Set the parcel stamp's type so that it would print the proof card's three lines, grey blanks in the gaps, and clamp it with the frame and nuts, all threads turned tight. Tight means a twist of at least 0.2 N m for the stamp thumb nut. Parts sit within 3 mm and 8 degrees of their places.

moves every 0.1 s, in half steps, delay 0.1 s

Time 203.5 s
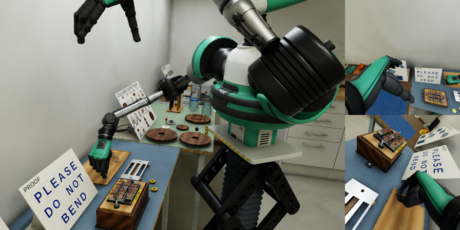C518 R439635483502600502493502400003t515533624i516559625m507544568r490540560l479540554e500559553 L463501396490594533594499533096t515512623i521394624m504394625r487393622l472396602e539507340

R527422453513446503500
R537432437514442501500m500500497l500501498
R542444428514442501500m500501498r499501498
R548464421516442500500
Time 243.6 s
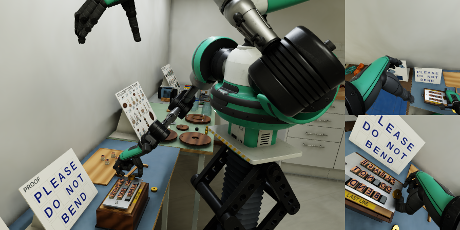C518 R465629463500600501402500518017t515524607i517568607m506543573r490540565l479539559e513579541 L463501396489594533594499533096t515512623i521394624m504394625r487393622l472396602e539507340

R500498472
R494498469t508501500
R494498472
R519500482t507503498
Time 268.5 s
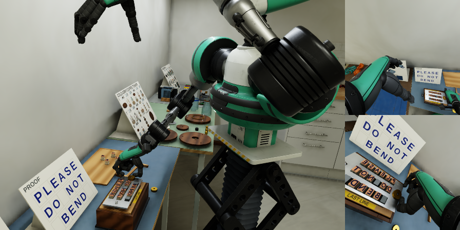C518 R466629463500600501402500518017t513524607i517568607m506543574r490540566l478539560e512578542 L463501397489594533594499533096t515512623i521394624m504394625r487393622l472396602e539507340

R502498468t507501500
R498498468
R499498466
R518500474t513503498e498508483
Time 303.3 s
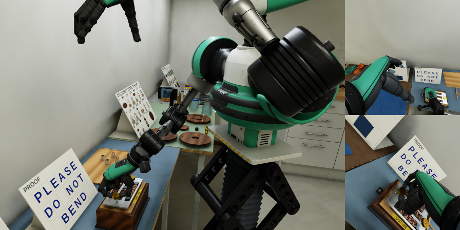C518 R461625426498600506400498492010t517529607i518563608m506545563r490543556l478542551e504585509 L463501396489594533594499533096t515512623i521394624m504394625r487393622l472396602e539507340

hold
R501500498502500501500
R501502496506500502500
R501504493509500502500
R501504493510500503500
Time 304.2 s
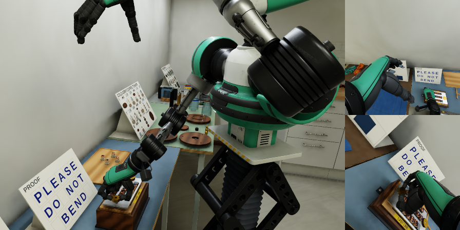C518 R461626425495599513400496492010t517529607i518563608m506545563r490543556l478542551e504585505 L463501396489594533594499533096t515512623i521394624m504394625r487393622l472396602e539507340

R500506500
R500506500
R502508501
R500498500
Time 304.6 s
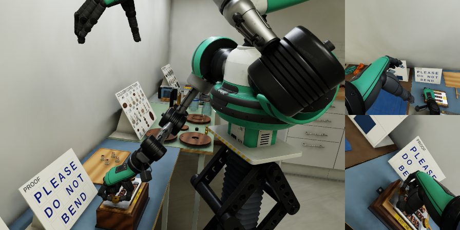C518 R461627425495599513400496492010t517529606i518563608m506545563r490543556l478542551e504585505 L463501396489594533594499533096t515512623i521394624m504394625r487393622l472396602e539507340

R500498500t501504499i501492496
hold
hold
hold
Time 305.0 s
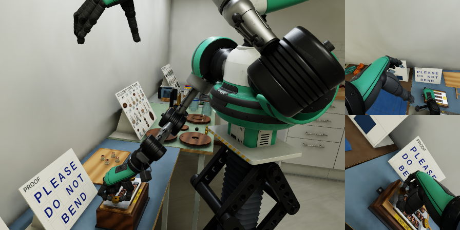C518 R461627425495599513400496492010t518529607i518563608m506545563r490543556l478542551e504585505 L463501396490594533594499533096t515512623i521394624m504394625r487393622l472396602e539507340

hold
R500492503496500499500
R499486504491500498500
R498488509491500498500
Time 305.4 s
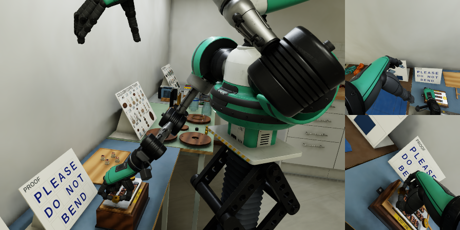C518 R461626425496599511400497492010t518529607i518563608m506545563r490543556l478542551e504585506 L463501396489594533594499533096t515512623i521394624m504394625r487393622l472396602e539507340

R498494512491500498500
R499498507
R499500504
hold
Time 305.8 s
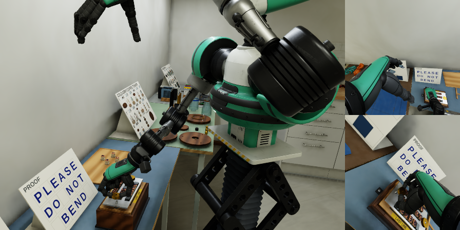C518 R461625427497600506400497492010t518529607i518563608m506545563r490543556l478542551e505585509 L463501396489594533594499533096t515512623i521394624m504394625r487393622l472396602e539507340

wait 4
R501500498
R504502495504502501500
R506504492506502502500
R505504491508500503500
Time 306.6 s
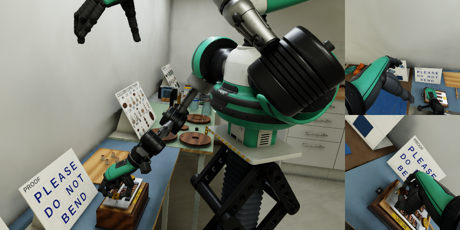C518 R461625426496600507400497493010t518529607i518563608m506545563r490543556l478542551e505586509 L463501396489594533594499533096t515512623i521394624m504394625r487393622l472396602e539507340

R503504492
R502504497503500500500
R502506501
R500506500
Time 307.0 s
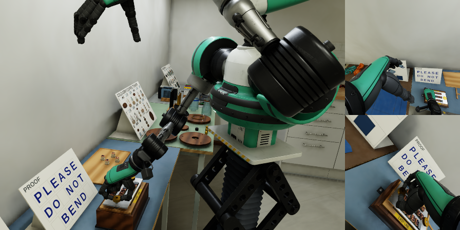C518 R462626425495599511400496493010t518529607i518563608m506545563r490543556l478542551e505586506 L463501396489594533594499533096t515512623i521394624m504394625r487393622l472396602e539507340

R500506500
R500506500
R502506501
R502504501t499505498
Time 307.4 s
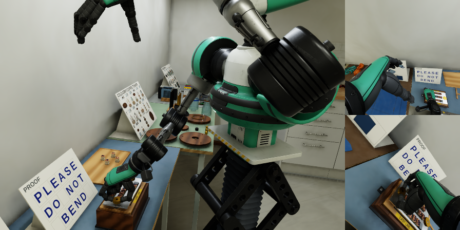C518 R462627425495599511400496493010t519529607i518563608m506545563r490543556l478542551e505586506 L463501396489594533594499533096t515512623i521394624m504394625r487393622l472396602e539507340

R500504500
R500506500
hold
R500498500
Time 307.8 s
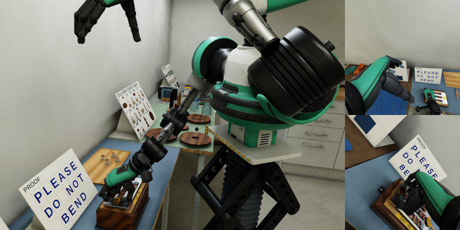C518 R462628425495599511400496493010t518529607i518562608m506545563r490543556l478542551e505586506 L463501396489594533594499533096t515512623i521394624m504394625r487393622l472396602e539507340

hold
R500500500
hold
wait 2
R502500501500512500500
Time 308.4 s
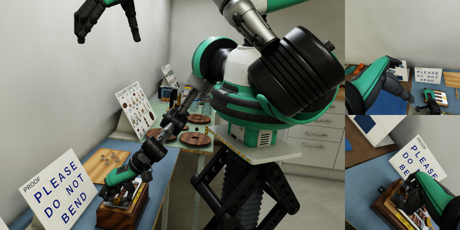C518 R462628425495599511400496493010t518529607i518562608m506545563r490543556l478542551e505586506 L463501396489594533594499533096t515512623i521394624m504394625r487393622l472396602e539507340

R502500501500522500500
R502500501500528500500
R502500501500530500500t500504498i501494497
R500502503500522500500t500501499i500498499
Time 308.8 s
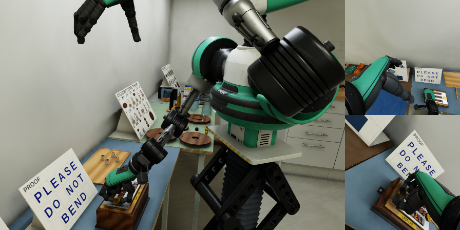C518 R462628425497599511400496506010t518529607i518563608m506545563r490543556l478542551e507587502 L463501396489594533594499533096t515512623i521394624m504394625r487393622l472396602e539507340

R500502503500514500500t500499500i500501500
R502502501497506500500t500498500i500501500
R500502500493502499500t500497500i500502500
R499504492487500497500t500497500i500502500
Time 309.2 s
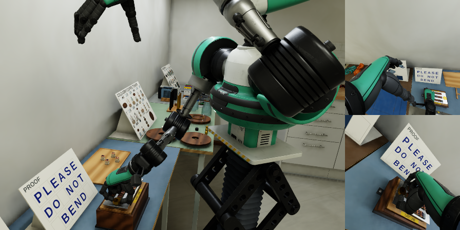C518 R463628425498599511402496518012t518528607i518564608m506545563r490543556l478542551e508587499 L463501396489594533594499533096t515512623i521394624m504394625r487393622l472396602e539507340

R501502483482500496500t499496500i499504500
R509500479488500498500t499498500i499504500m500499503r500499502l500499502
R517500482m500499504
R516500500m500499506r500500503l500499504
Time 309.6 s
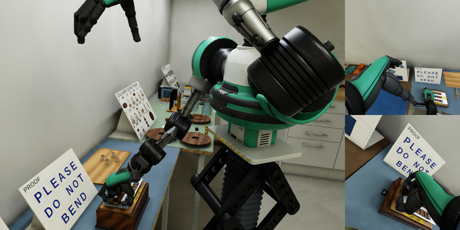C518 R463629422500600501402500519018t517524607i517568608m506545563r490543557l478541552e510588499 L463501396490594533594499533096t515512623i521394624m504394625r487393622l472396602e539507340

R510500516r500500503l501499503
R506500525
R506500525i500497499
R507502523i500496499r500499501
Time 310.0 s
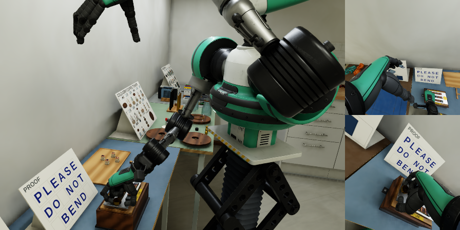C518 R465629424500600501402500518019t517524607i517572608m506544569r490542561l478540556e511589502 L463501396490594533594499533096t515512623i521394624m504394625r487393622l472396602e539507340

R504502521
R475500516i500496499r500499501e486494514
R447498506m500500505r500499505l500499504e475488503
R461500492t500501500i500501501e483492489
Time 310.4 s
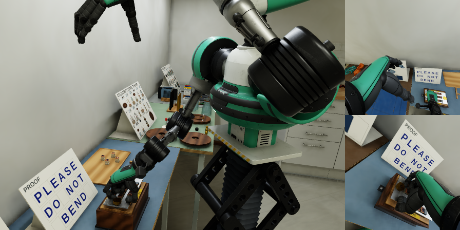C518 R464629428500600501402500518017t517524607i517568607m506544569r490541561l479540556e510588505 L464501396489594533594499533096t515512623i521394624m504394625r487393622l472396602e539507340

R493500479r500499503l500500502e495498481
R502498476t503502499r500500501l501500501
R497498472t505502499i500501500
R490500474t506502499
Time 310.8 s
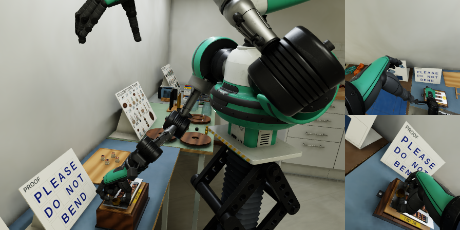C518 R461629425500600501402500518018t513524607i517568608m506544574r490540566l479539559e508587501 L464501397489594533594499533096t515512623i521394624m504394625r487393622l472396602e539507340

R493500477
R522500485t504503498
R552500493
R538498510t499500500
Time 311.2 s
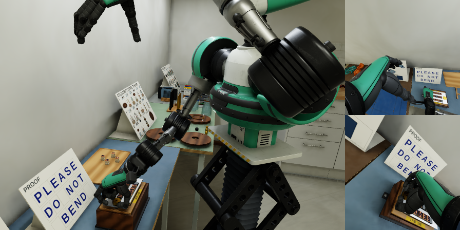C518 R462629420500600501402500518016t519525606i517569608m506544574r490540566l479539560e508587498 L463501396490594533594499534096t515512623i521394624m504394625r487393622l472396602e539507340

R507498523
R496502530t497499501
R502502527i499496499
R506502525i499495499
